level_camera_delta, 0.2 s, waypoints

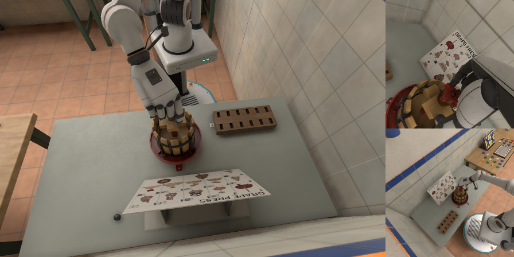R -85 533 360, 0 100 -2, 60 -2 -80, 48, tips 22 20 176, 21 115 176, 9 62 103, -14 57 90, -31 56 81. Base. Camera 806, 0 88 48, 100 0 0

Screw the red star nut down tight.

R499494502501500500499t499500500i500498500m500500502r500500502l500500502 B500500500
